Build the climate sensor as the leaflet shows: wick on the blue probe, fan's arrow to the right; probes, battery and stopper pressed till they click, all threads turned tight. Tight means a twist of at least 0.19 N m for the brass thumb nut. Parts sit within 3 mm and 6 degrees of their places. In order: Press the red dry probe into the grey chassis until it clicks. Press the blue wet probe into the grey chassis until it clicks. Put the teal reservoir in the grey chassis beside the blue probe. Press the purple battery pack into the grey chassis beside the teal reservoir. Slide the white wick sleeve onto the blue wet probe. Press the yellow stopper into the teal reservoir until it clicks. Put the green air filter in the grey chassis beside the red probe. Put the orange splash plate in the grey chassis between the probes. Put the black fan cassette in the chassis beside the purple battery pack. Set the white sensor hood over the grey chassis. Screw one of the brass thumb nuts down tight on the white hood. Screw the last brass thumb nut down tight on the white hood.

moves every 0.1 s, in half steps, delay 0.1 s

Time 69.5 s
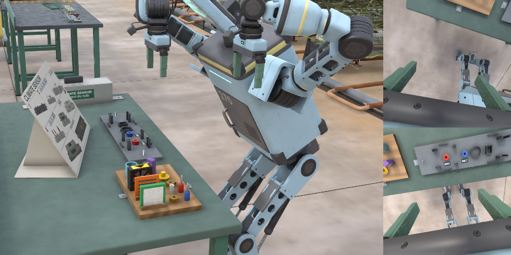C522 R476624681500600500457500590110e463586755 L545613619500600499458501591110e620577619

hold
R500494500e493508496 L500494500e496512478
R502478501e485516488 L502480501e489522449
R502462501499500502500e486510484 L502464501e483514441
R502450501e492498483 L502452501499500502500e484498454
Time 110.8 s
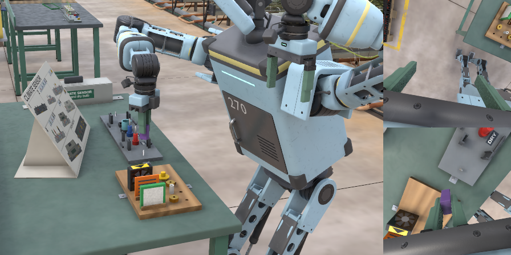C522 R468662641499600500542500591016e448597712 L560596538500600499449501586110e630571530

R468500597500474500500
R468500597502472500500
R468500595502472500500
R468500595500474500500
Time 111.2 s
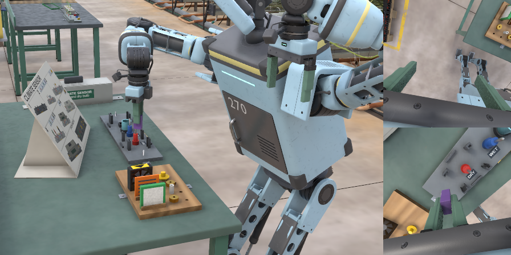C522 R461662662500600500523500597016e455602737 L560596538500600499449501586110e630571530

R466500595500474500500
R466500595502472500500
R468500595502472500500
R468500597502474500500
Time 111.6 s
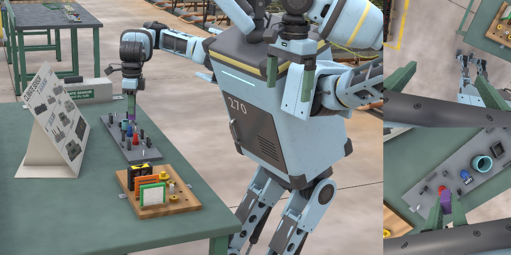C522 R453662684500600500502500600016e468609757 L560596538500600499449501586110e630571530

R468500597500474502500
R468508595500472502500
R467518591502472500500e561526537
R471536580502474500500e552528527
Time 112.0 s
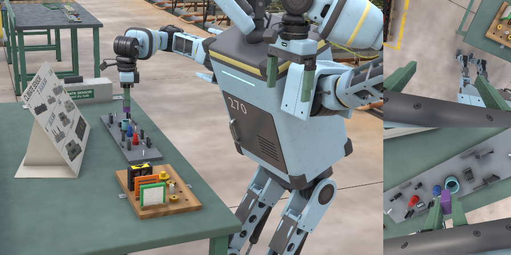C522 R446663705500600500482500598016e484615771 L560596538500600499449501586110e630571530

R477552568500476500500
R485558542500478502500
R492556520502484502500
R496534506502492500500
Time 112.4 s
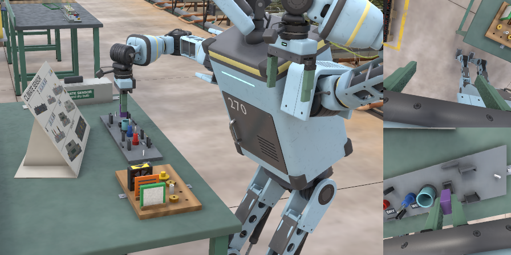C522 R442674717500600500465500594016e493619776 L560596538500600499449501586110e630572530

hold
hold
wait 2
R500506500
R500512500
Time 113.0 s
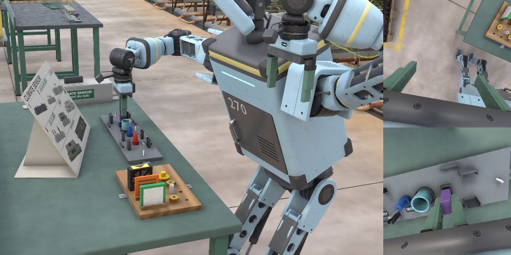C522 R441677718500600500463500593016e493619776 L560596538500600499449501586110e630572530

R500514500
R500512498
R500514500
R500514500
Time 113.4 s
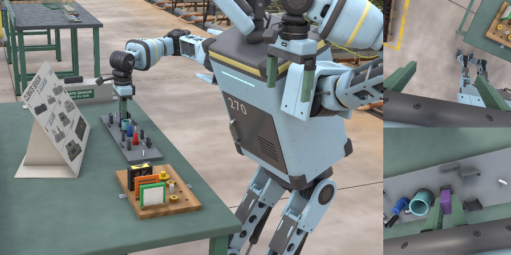C522 R441680718500600500463500593016e492619775 L560596538500600499449501586110e630572530

R500516500
R500520500
R500520500
R500524500
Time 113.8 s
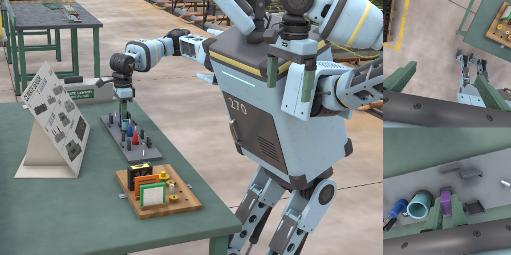C522 R441682718500600501463499593016e492619775 L560596538500600499449501586110e630571530

R500530500498500500500
R500532500
hold
hold
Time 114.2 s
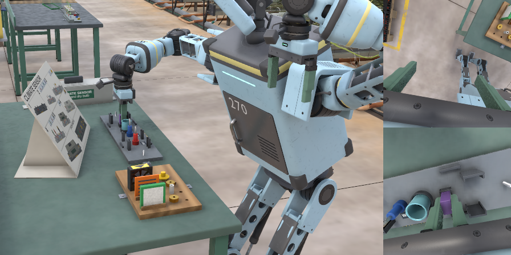C522 R441683718499600500463499593016e492618775 L560596538500600499449501586110e629571530

R500518500
R500510500
R500504500
R500498500
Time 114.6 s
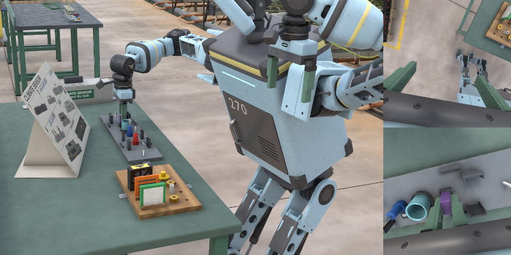C522 R441683718499600500463500593016e492619775 L560596538500600499449501586110e629572530

hold
R500496500
hold
hold
R500500500
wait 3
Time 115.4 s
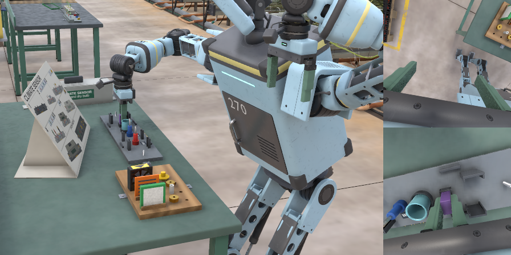C522 R441683718500600500463500593016e492618775 L560596538500600499449501586110e630571530

R500500500500500500510
hold
hold
hold
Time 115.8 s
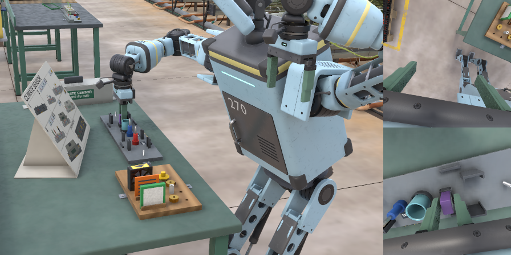C522 R441683718500600500463500593026e492618775 L560596538500600499449501586110e630571530

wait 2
R502466500
R504432494500496500500
R513428468500490500500
R523440438500486500500
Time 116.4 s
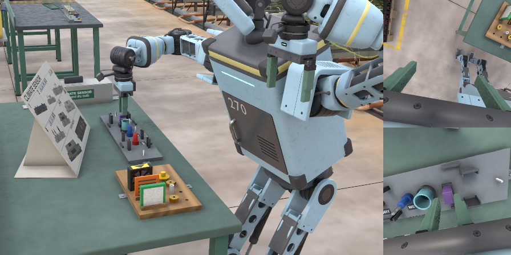C522 R442674716499600500461500592026e493618776 L560596538500600499449501586110e630571530

R531462417500484500500
R537484407500484498500
R538498403500484498500
R538504403500484500500
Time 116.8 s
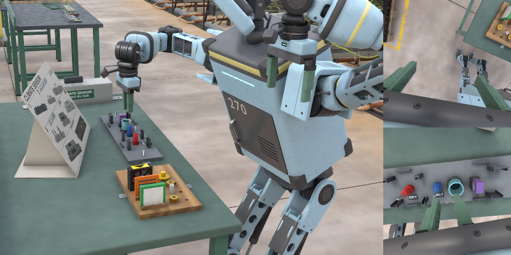C522 R449667698500600500450500587026e483615770 L560596538500600499449501586110e629571530

R538506403500484500500e425474435
R538506401500484500500
R536502403498484500500
R538504403498484498500
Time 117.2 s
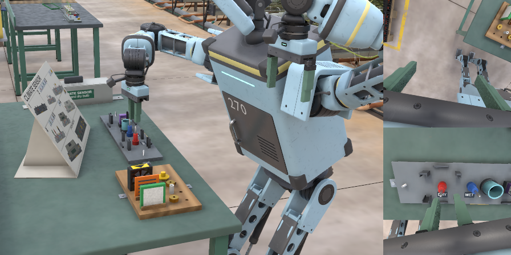C522 R458668676499600501440499580026e466610755 L560596538500600499449501586110e629571530

R538506403500484498500
R538506403500484500500e446482391
R536504403498484500500e456484393
R536504403498484500500e466488387
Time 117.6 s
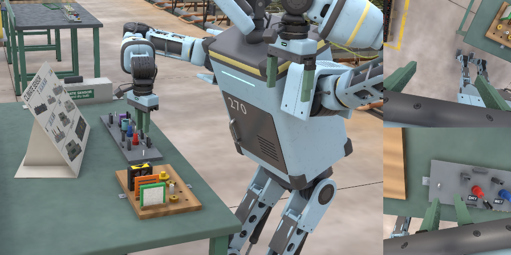C522 R466669655499600500431499572026e452606733 L560595538500600499449501586110e630571530

R538506403500484500500e472494386
R538502403498484500500e484494384
R538506405500484498500e492500386
R536504403498484500500e500498392
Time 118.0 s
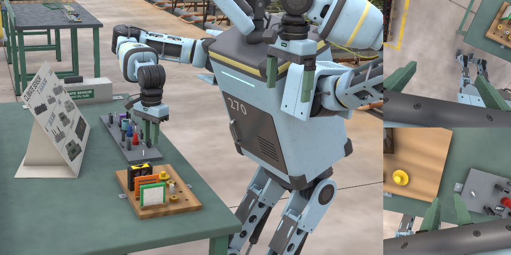C522 R475670633500600500422499563026e446604707 L560596538501600499449501586110e629572530

R538506403498484500500
R538504403500484500500
R536504403500484500500
R536506403498484500500
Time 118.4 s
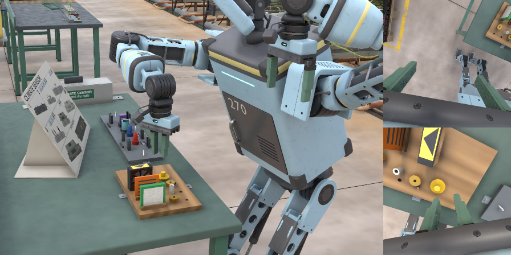C522 R484671612500600501415499553026e448604682 L560596538500600499449501586110e629571530

R537512407498484500500
R535518413498486500500e539510413
R527528432498488500500
R517534454498490500500
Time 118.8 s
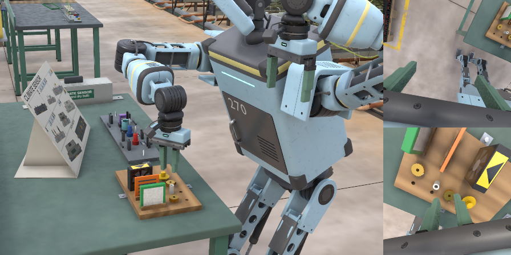C522 R492674592500600500410500543026e455607661 L560596538500600499449501586110e629572530

R508524478
hold
R500500500
hold
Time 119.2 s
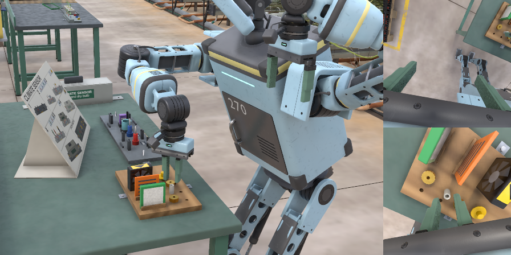C522 R493678587500600500408500540026e459610655 L560596538500600499449501586110e629572530

R500504500
R500518500
R500534500
R498538500
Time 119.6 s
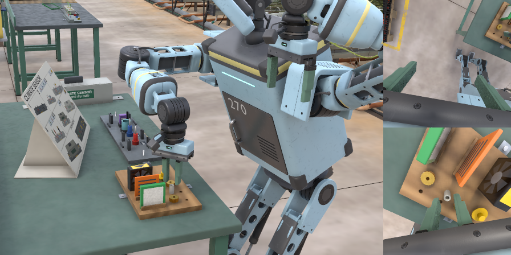C522 R493681587500600500408500540026e459611655 L560596538500600499449501586110e629572530

R498534500
R500520500
hold
hold
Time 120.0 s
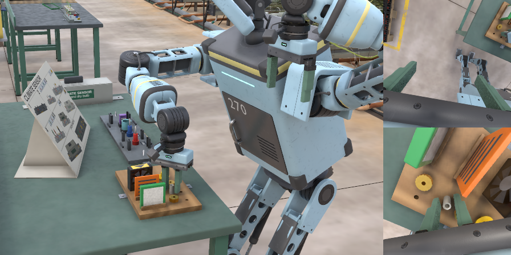C522 R493687587500600500408500540026e459615655 L560596538500600499449501586110e629572530

R500500500502500500497
hold
R500500500500500500497
hold
R500500500500500500497
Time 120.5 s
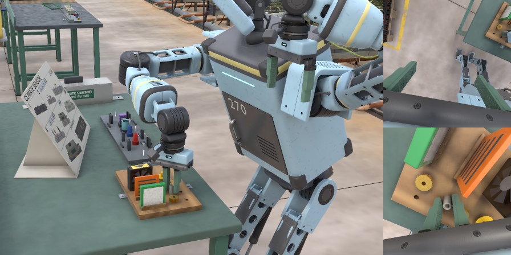C522 R493687587500600500408500540020e459615655 L560596538500600499449501586110e629572530

hold
R500500500500500500497
hold
R500500500500500500497
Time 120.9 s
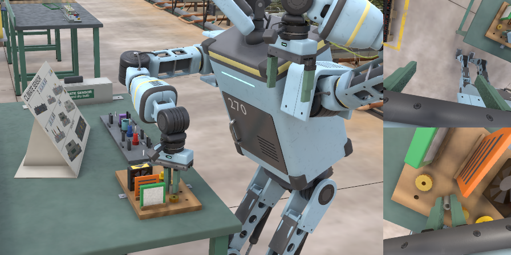C522 R493687587500600500408500540014e459615655 L560596538500600499449501586110e629572530

hold
R500500500500500500497
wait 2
R498470504
R494440510500504500500
R485434534500508500500
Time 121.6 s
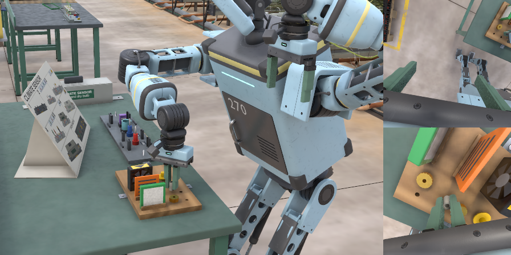C522 R493682588500600500408500540012e459614655 L560596538500600499449501586110e629572530

R475446564500510500500
R467460583500512500500
R465476591500514500500e467474587
R463488591500514500500
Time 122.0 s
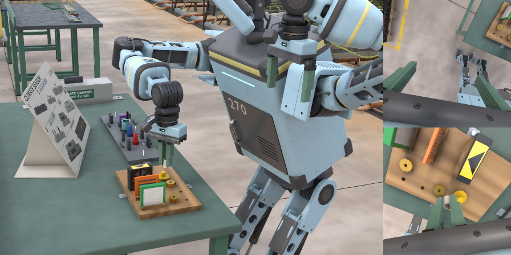C522 R487671603500600500412500548012e452606668 L560596538500600499449501586110e630572530

R464492593502512500500
R464496593502512500500
R463494593502512500500
R463494593502512500500
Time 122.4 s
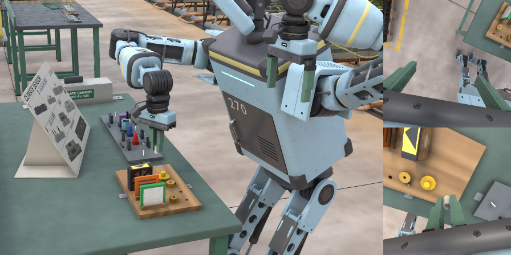C522 R479670623500600500417500556012e447604690 L560596538500600499449501586110e630572530

R463494593500512500500e504496606
R463494593500512500500e512496608
R463494593500514500500e520500610
R463494593502514500500
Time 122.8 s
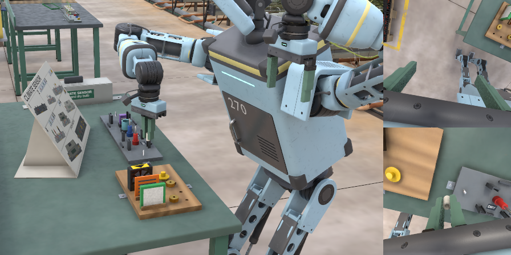C522 R471668644499600500423500564012e447604714 L560596538500600499449501586110e630572530

R463494593502512500500
R463492591500512500500
R463492591500512500500
R463494593502512500500
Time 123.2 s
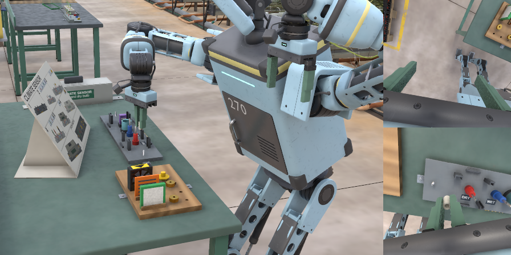C522 R462667664500600499430500571012e455606739 L560596538500600499449501586110e630572530

R463496593502512500500
R463496591500512500500
R465500587502512500500
R471508572502510500500
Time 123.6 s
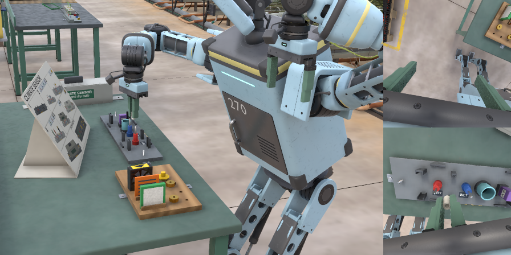C522 R454666684500600499437501577012e469611759 L560596538500600499449501586110e630572530

R479514554500508502500
R488510528
hold
R498500500502500500500
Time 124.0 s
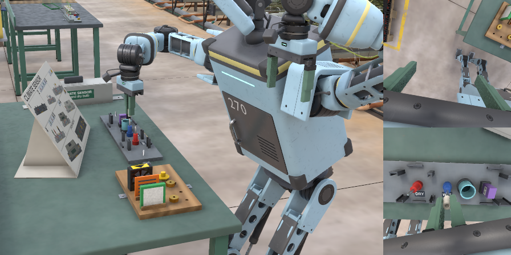C522 R451668694499600499440500580012e478614767 L560596538500600499449501586110e630572530

hold
hold
R500504500
R500510500
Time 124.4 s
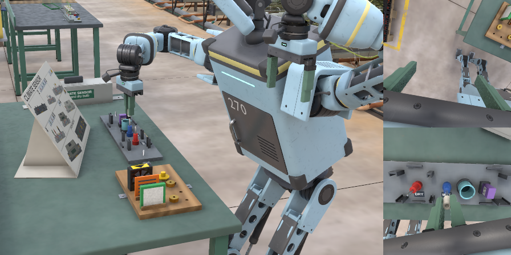C522 R450668694499600500440500580012e478614767 L560596538500600499449501586110e629572530

R500512500
R502510500
R502510500
R500512500
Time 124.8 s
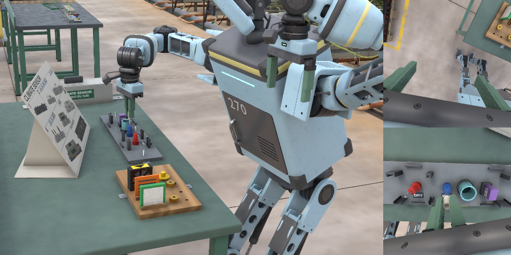C522 R451670694499600500440500580012e478614767 L560596538500600499449501586110e629572530

R498512500
R500510500
R500510500
R500510500
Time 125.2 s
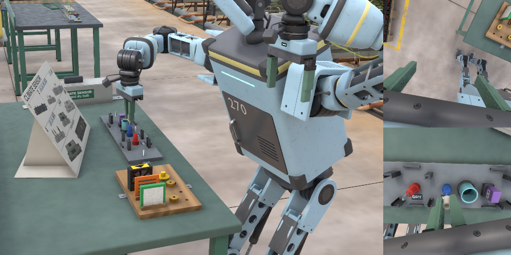C522 R451673694499600500440500580012e478615767 L560596538500600499449501586110e629572530

R500510500
R500510500
R500512500
R500512500
